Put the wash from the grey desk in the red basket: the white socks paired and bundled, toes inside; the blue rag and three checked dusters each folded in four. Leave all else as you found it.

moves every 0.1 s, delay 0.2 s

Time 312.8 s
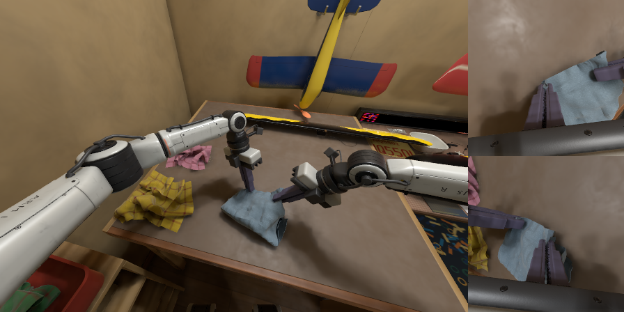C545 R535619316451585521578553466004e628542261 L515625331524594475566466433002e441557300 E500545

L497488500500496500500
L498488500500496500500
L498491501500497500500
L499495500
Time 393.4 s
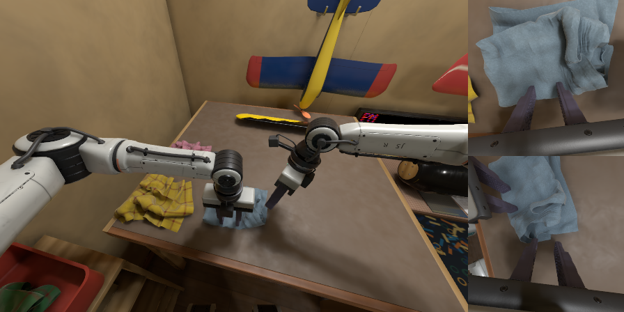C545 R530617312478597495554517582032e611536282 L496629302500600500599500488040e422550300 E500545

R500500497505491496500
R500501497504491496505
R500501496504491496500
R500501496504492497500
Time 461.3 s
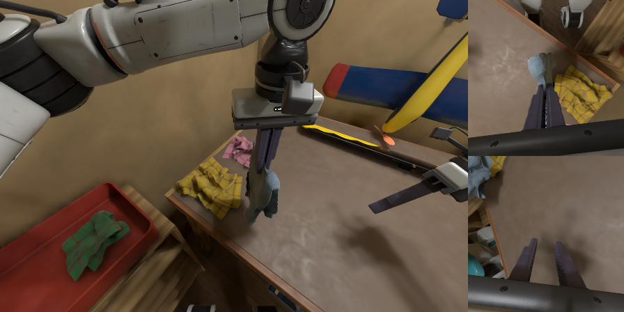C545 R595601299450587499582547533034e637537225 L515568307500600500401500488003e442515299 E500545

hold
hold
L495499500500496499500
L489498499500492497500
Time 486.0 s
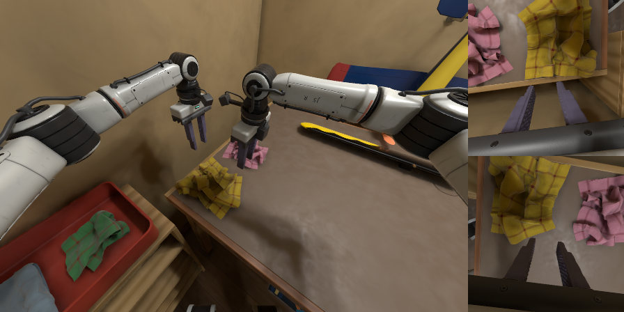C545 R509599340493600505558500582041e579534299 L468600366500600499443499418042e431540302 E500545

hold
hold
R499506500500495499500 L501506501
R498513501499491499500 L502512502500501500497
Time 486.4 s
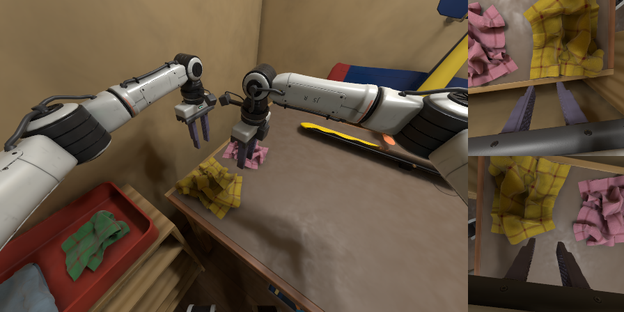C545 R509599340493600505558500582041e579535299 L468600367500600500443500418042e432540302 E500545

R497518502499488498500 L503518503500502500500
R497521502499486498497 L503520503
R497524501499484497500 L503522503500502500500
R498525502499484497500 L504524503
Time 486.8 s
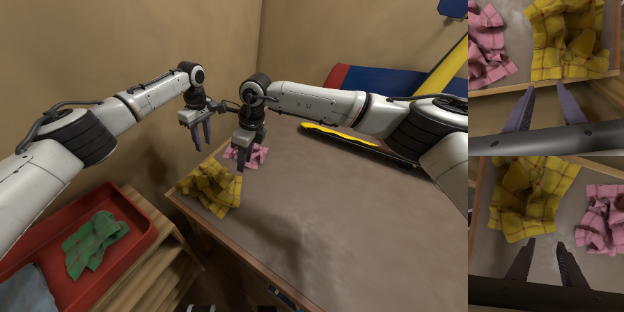C545 R508608341495600502539500592041e575538300 L470609368500600499441499419039e434543302 E500545

R497526502499484498500 L504525503501502500500
R497525502500486498500 L503524503
R497523501500489498500 L503522503500501500500
R498521501500492498500 L502521502500501500500
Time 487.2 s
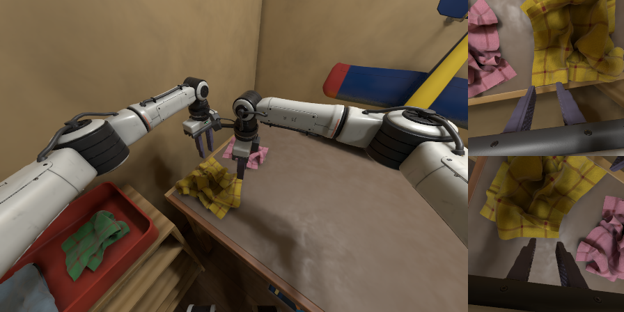C545 R507618342498600500519500598038e570543300 L471618369500600500439500421039e438548302 E500545

R499519501 L502518501
R500517500500499500500 L500516500
R500515500 L500515500
R500514500 L500514500
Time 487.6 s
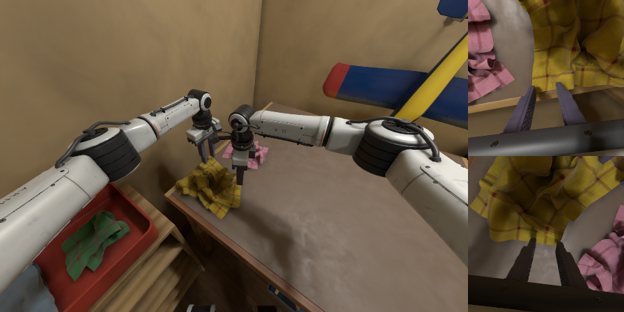C545 R506627342500600500512500599038e567547300 L472627369500600500439500421039e442552301 E500545

R500511500 L500512500
R500509500 L500509500
R500505500 L500504501500500500497
R500504500500500500497 L500504500500500500496
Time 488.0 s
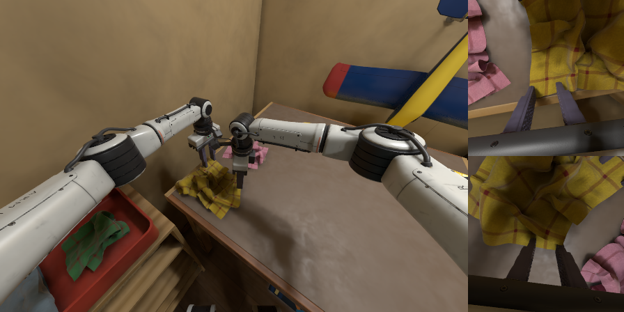C545 R506631342500600500512500599038e567550301 L472631370500600500439500421039e444554301 E500545

R500504500500500500496 L500504500500500500508
R500504500500500500490 L500504500500500500492
hold
L500504500499500500491
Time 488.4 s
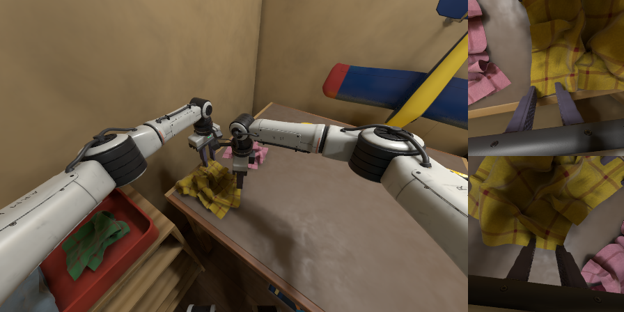C545 R506631342500600500512500599038e567550300 L472631370500600500439500421035e444554301 E500545

R501504500500500500497
hold
hold
hold
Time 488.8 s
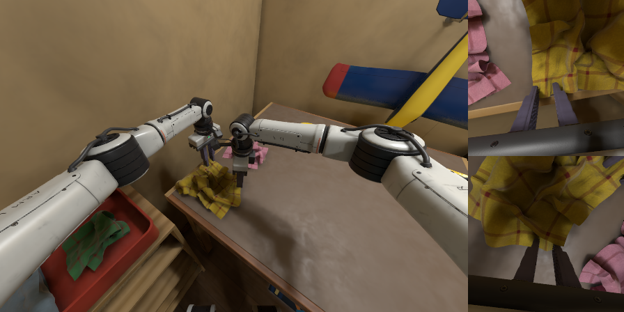C545 R506631342499600500511500599026e567550300 L472631370500600500438500421026e445553301 E500545

R501504500500501499492 L499504500500500500490
L499504500500500500490
hold
hold
R501504501500500500491 L499504500500500500493
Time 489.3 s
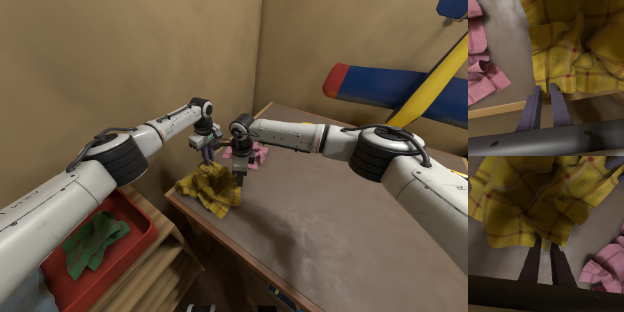C545 R506631342500600500512500599018e567550300 L472631370500600500438500421016e444554301 E500545

hold
hold
hold
R501504500500500499495 L499504500499499500495
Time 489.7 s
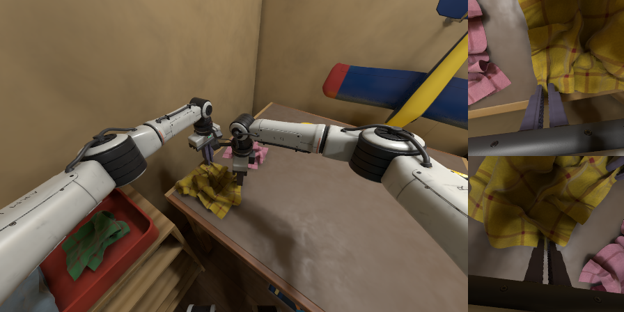C545 R506631342499600500512500599008e567550300 L472631370500600500438500421009e444554301 E500545

L499504500499499500495
hold
hold
hold
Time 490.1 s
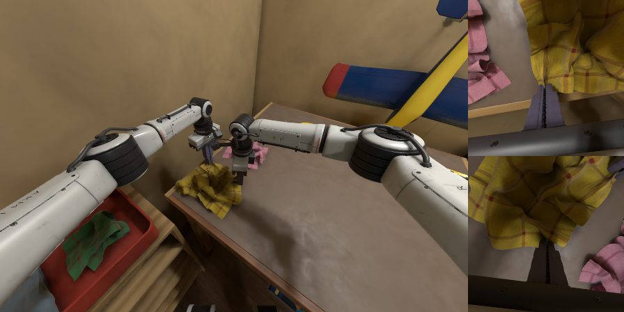C545 R506631342500600501512499599002e567550300 L472631370500600500439500421002e445553301 E500545

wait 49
R502494499500501500500 L499494498500499500500e489495502
R504483497 L499484495500498500500
R505472496500502500500 L498473493500497500500
R507467494499503500500 L499467491500496500500
R509465494499503500500 L499465490500496500500
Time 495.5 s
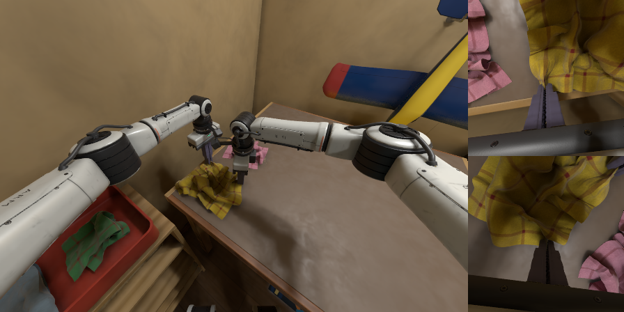C545 R508625341500600501514499599002e570546300 L471625368500600500441500419002e437551301 E500545

R512465494500503500500 L499465487499495500500
R515463493500503500500 L499463485499494500500
R517462492499503500500 L501462483499494500500
R518462492499503500500 L502461484499494500500e489482500
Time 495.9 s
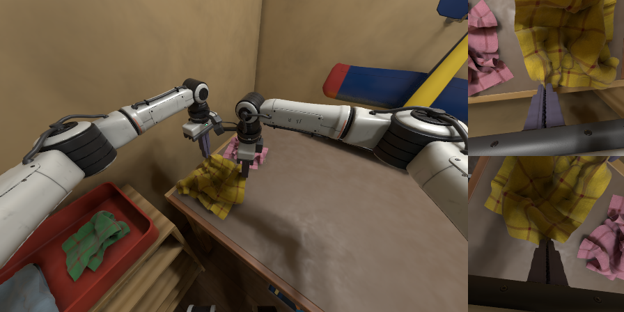C545 R513609338499600501518499598002e578538299 L471609362500600500447500415002e428546301 E500545

R519462493499503499500 L503462486499493500500e493481500
R521463496500503499500 L505463489500491500500e498483501
R522464500500502500500 L506464491500490500500e501484500
R524465504499502500500 L507465492499489500500e506483501
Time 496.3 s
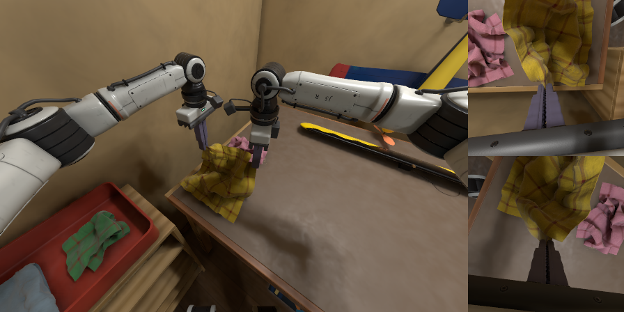C545 R520594335500600501522500598002e586530297 L472594357500600500456500410002e424538301 E500545

R525466505499502500500 L508466493499489500500e507481500
R526469503 L509469493500491500500e505477499
R526470499500501499500 L511471492500494500500e507476499
R528473493e519485487 L515473490e510476498
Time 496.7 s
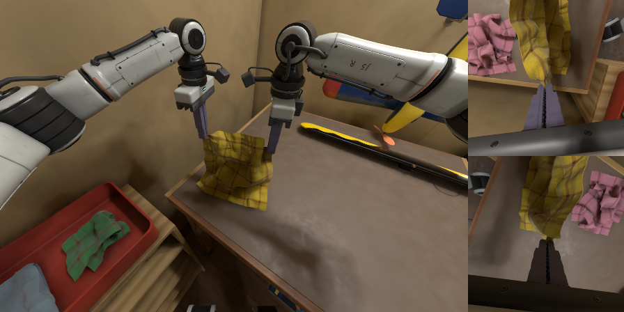C545 R531578336499600500525500597002e592524293 L475578353500600500471500404002e426529301 E500545

R530476488e523481482 L519476489e512478498
R529480487e522484482 L521480489e513480498
R524485488 L518484491e512483497
R513492493 L510491496e507490498
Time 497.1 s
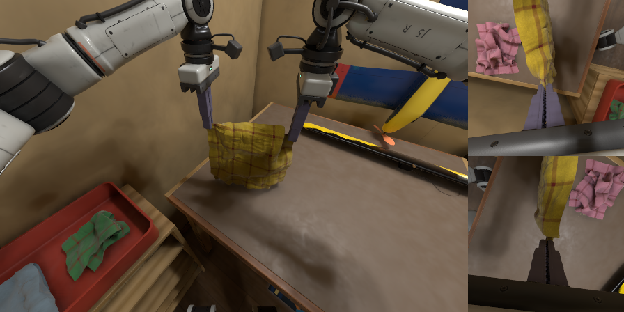C545 R543566333500600501526500597002e601517286 L482567349500600500474500403002e430519300 E500545

hold
hold
hold
hold
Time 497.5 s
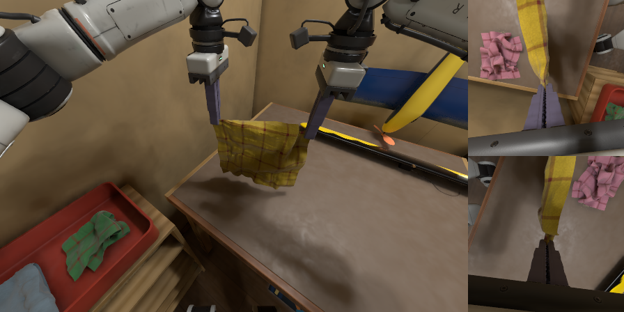C545 R548563330500600500525500597002e604516284 L486563347500600500474500403002e432517299 E500545

hold
hold
hold
hold
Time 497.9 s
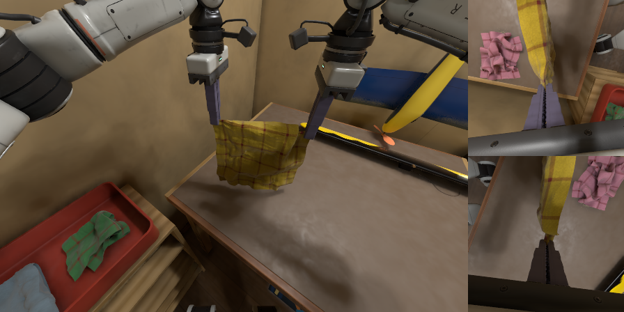C545 R548563330500600500526500597002e604516284 L486563347500600500474500403002e432517299 E500545

hold
hold
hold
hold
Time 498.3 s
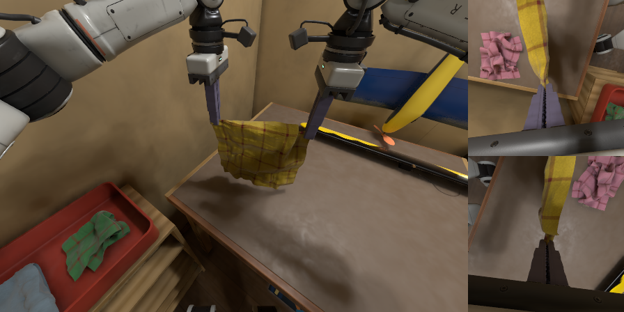C545 R548563330500600500526500597002e604516284 L486563347500600500474500403002e432517299 E500545

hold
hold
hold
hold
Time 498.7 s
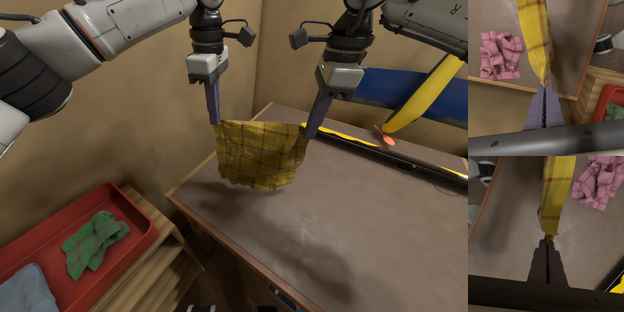C545 R548563330500600500526500597002e604516284 L486563347500600500474500403002e432517299 E500545

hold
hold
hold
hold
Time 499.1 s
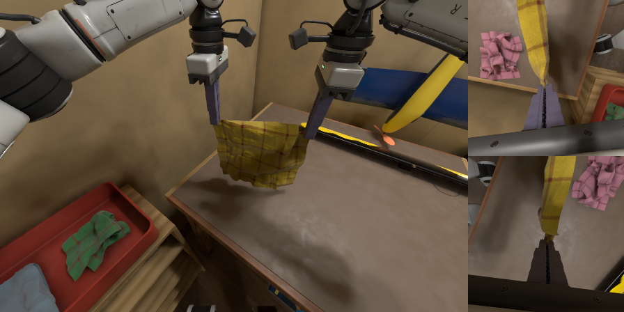C545 R548563330500600500526500597002e604516284 L486563347500600500474500403002e432517299 E500545

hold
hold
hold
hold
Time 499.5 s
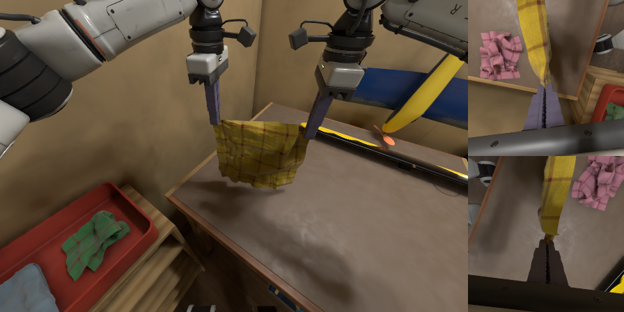C545 R548563330500600500526500597002e604516284 L486563347500600500474500403002e432517299 E500545

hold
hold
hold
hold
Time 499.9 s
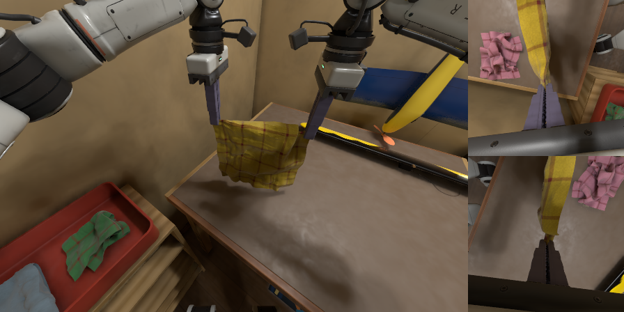C545 R548563330500600500526500597002e604516284 L486563347500600500474500403002e432517299 E500545

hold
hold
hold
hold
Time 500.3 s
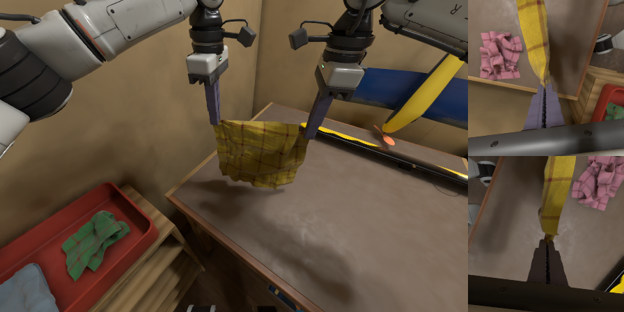C545 R548563330500600500526500597002e604516284 L486563347500600500474500403002e432517299 E500545

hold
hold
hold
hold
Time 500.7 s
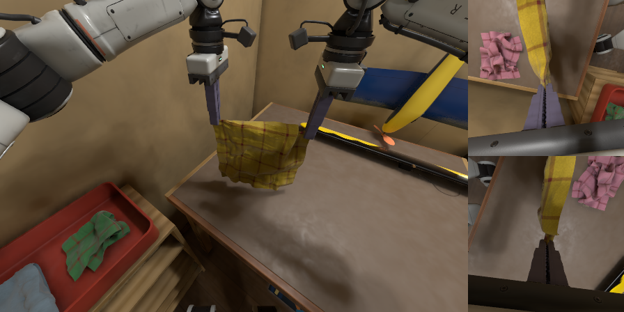C545 R548563330500600500526500597002e604516284 L486563347500600500474500403002e432517299 E500545

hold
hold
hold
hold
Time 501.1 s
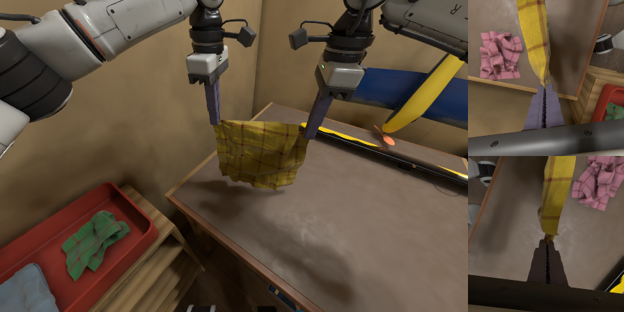C545 R548563330500600500526500597002e604516284 L486563347500600500474500403002e432517299 E500545

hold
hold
R508499509 L503499509
R515498517 L507498518
R517499518e500496498 L508499521
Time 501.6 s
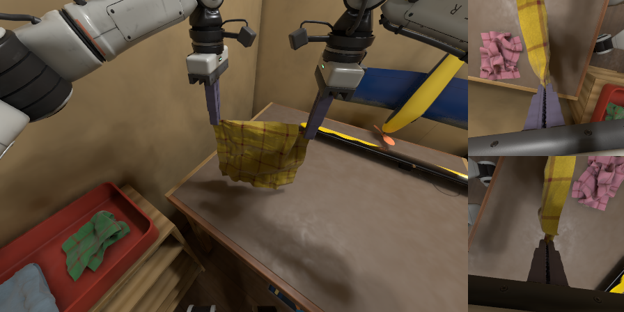C545 R549563331500600500525500597002e604516284 L486563348500600500474500403002e434517300 E500545

R516500514e501492496 L506500518
R510505504e505496495 L502506506
R504513493 L500513494
R500519486 L497519486
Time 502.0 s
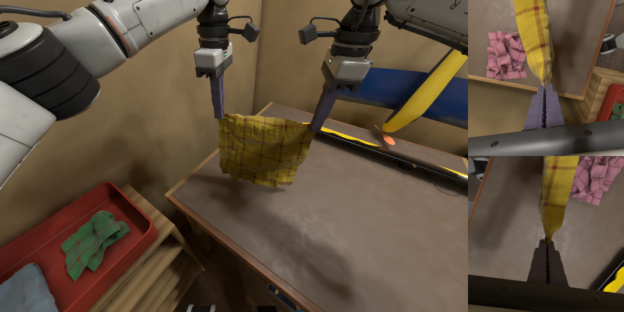C545 R556564337500600500525500597002e604514283 L489564355500600500474499403002e443517299 E500545

R498521481 L495520481
R495521477 L494521477
R493520475 L493520475e472509499
R492520474 L493520474
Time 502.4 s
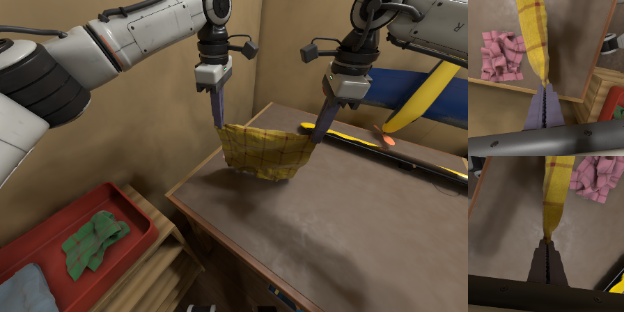C545 R555572331500600500526500597002e610518280 L488572348500600500474500403002e431522300 E500545

R493520473 L493520473
R493520473 L493520473
R493519473 L493519472
R493519472 L493519472
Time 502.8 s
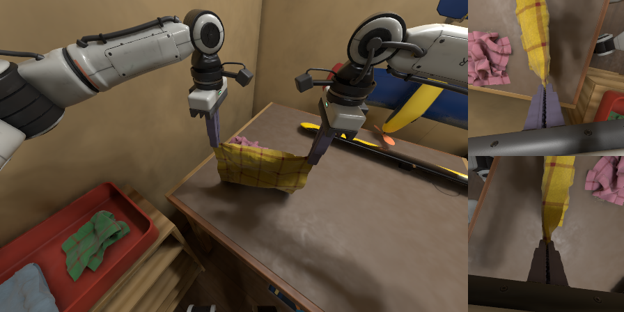C545 R551582318500600501526499597002e614522277 L484582335500600501474501403002e420526299 E500545

R492519472 L492519472
R493519472 L492518472e484507495
R493518472 L493518472e483507494
R493517472 L493518472e484508494
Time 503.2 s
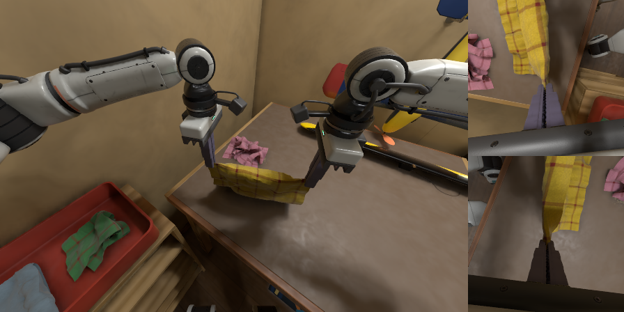C545 R548590305500600500526500597002e617525275 L481590323500600501474501403002e411531297 E500545

R493518473 L493518473e485509494
R493518472 L492517472e486509494
R493517472 L492517472e487509494
R493515476 L493515476e490506495
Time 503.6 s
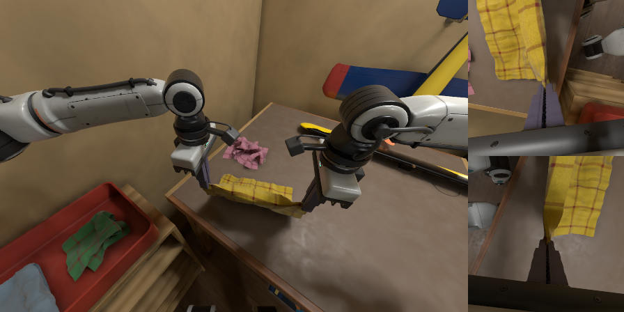C545 R545597294500600500526500597002e618528275 L478597312500600501474501403002e404535294 E500545

R494512481 L495513481
R497507489 L498507489
R499503496500500501500 L499502496
R500500500
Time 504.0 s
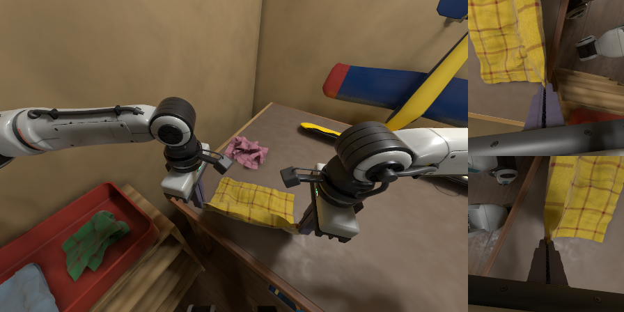C545 R543603284500600500526500597002e617530276 L475603302500600500474500403002e401537293 E500545

L500500500499500500500
hold
R501500502 L501500502
R503503509 L503503510
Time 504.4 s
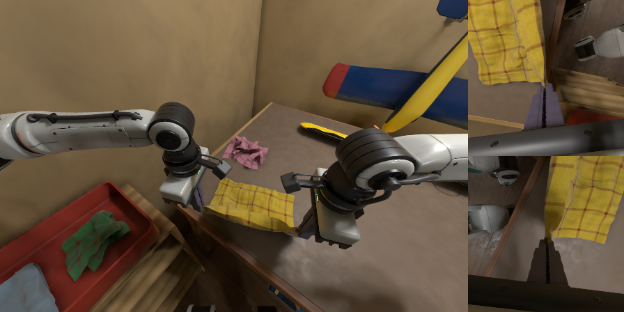C545 R543603284499600500526500597002e617530275 L475603302500600499474499403002e401537292 E500545

R505507517 L505506518
R506509523 L507509524
R507510525 L508510526
R508510525 L507510526
